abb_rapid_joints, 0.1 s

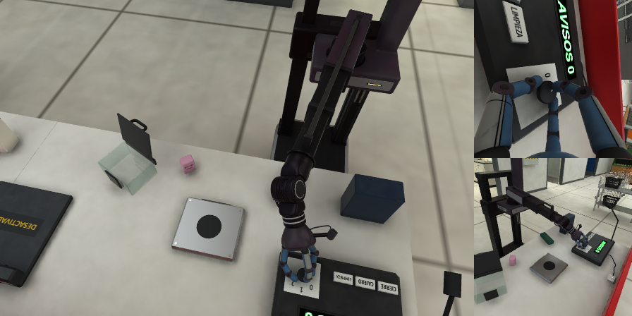R joints 12 172 157 37 -55 7, 965 -78 80, 67 36 -65, 70 -61 38, 25, tips 0 -28 146, 6 3 145, -23 14 146. Torso joints 660. Camera 1215 -217 952, -56 -12 -82, -21 98 0
MoveAbsJ [12.5,171.7,157.2,37.3,-54.9,7.0], vmax, fine, tool0;
g_MoveTo 25.1;
Set_thumb [0.0,-27.9,146.3];
Set_index [5.8,3.3,145.4];
Set_middle [-23.2,14.0,146.1];
Set_torso [660.1];

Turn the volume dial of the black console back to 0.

MoveAbsJ [14.5,187.9,173.5,44.1,-65.1,-6.7], vmax, fine, tool0;
g_MoveTo 10.1;
Set_thumb [0.0,-19.3,143.4];
Set_index [-1.9,-1.7,140.7];
Set_middle [-13.2,6.2,141.4];
